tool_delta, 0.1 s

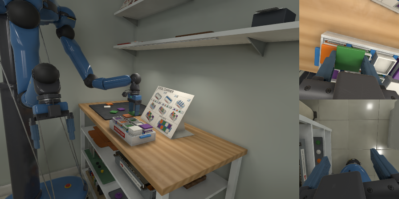R -296 266 516, 22 95 -22, -71 0 -70, 94. L -85 320 1075, 0 100 1, 63 1 -78, 57. Base. Camera 1232, 1 20 98, 100 -6 0

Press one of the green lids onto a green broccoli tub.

R500500500 L483524500499500505490 B500500500
